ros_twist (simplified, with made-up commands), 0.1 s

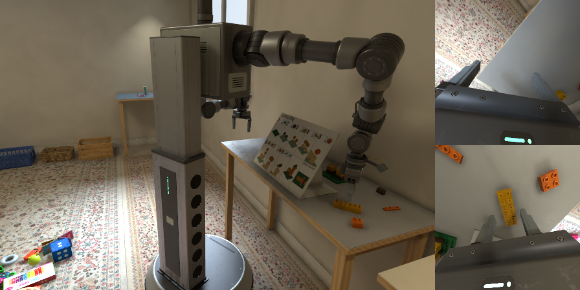R 193 -603 62, 0 0 -100, -99 -16 0, 52. L 589 194 89, 0 0 -100, 0 -100 0, 110. Base. Camera -809 -823 551, 71 62 -32, 66 -75 1

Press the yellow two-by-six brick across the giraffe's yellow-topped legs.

right_twist: {linear: {x: -0.020, y: -0.003, z: -0.020}, angular: {x: 0.00, y: 0.00, z: 0.00}}
right_gripper: {position: 0.052}
left_twist: {linear: {x: 0.000, y: 0.000, z: 0.000}, angular: {x: 0.00, y: 0.00, z: 0.00}}
left_gripper: {position: 0.110}
cmd_vel: {linear: {x: 0.000, y: 0.000}, angular: {z: 0.00}}
